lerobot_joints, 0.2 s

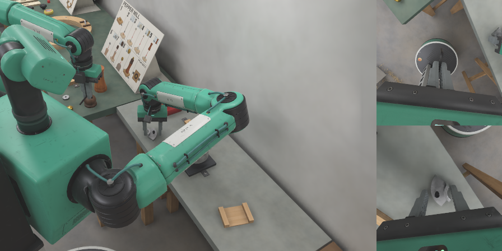R joints 98 11 -109 98 -84 71 -137, 517 44 899, -1 0 -100, -67 74 1, 46. L joints 132 55 -111 138 -64 83 103, 363 213 1087, -1 0 -100, 44 -90 -1, 4. Torso joints 615. Base. Camera -237 -661 1855, 61 43 -66, 61 -79 5
{"right_j1.pos": 98.0, "right_j2.pos": 10.9, "right_j3.pos": -109.1, "right_j4.pos": 98.0, "right_j5.pos": -84.0, "right_j6.pos": 71.4, "right_j7.pos": -137.4, "right_grip.pos": 42, "left_j1.pos": 131.8, "left_j2.pos": 54.6, "left_j3.pos": -111.3, "left_j4.pos": 137.5, "left_j5.pos": -63.7, "left_j6.pos": 83.1, "left_j7.pos": 102.9, "left_grip.pos": 3, "t1.pos": 615.4, "forward.pos": 0.0, "left.pos": 0.0, "turn_left.pos": 0.0}

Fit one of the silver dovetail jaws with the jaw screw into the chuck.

{"right_j1.pos": 97.7, "right_j2.pos": 10.8, "right_j3.pos": -109.3, "right_j4.pos": 97.9, "right_j5.pos": -84.5, "right_j6.pos": 71.1, "right_j7.pos": -137.4, "right_grip.pos": 42, "left_j1.pos": 131.8, "left_j2.pos": 54.6, "left_j3.pos": -111.3, "left_j4.pos": 137.6, "left_j5.pos": -63.7, "left_j6.pos": 83.1, "left_j7.pos": 102.9, "left_grip.pos": 0, "t1.pos": 615.4, "forward.pos": -0.1, "left.pos": -0.1, "turn_left.pos": 0.0}
